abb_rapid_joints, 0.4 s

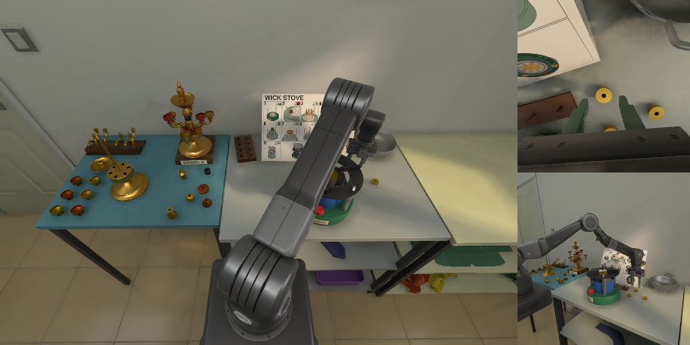R joints 31 76 42 0 63 -18, 628 -420 832, 0 1 -100, -22 -97 -1, 46. Torso joints 535. Base. Head 0 48. Camera -88 -3 1575, 67 0 -75, 0 -100 0
MoveAbsJ [31.2,76.0,41.5,0.2,62.6,-18.4], vmax, fine, tool0;
g_MoveTo 46.5;
Set_torso [535.0];
Set_base [0.0,0.0,0.0];
Set_head [0.1,48.1];

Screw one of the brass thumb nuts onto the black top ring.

MoveAbsJ [31.2,76.7,41.4,0.2,61.9,-18.3], vmax, fine, tool0;
Set_base [0.0,-0.1,0.0];
